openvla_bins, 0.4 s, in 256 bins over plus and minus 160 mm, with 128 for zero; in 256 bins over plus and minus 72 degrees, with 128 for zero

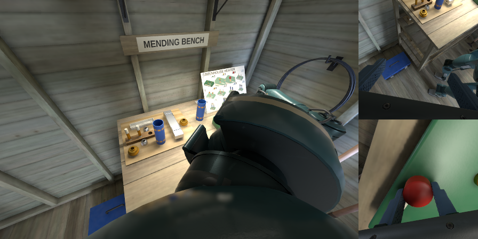R 427 15 718, 0 75 66, -91 -26 31, 46. L -425 243 77, 23 12 97, 93 26 -26, 110. Base. Head -57 41. Camera 579, 0 -75 -66

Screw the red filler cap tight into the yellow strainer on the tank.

127 128 128 128 143 141 83 128 128 128 128 128 128 255 128 128 128 128 128
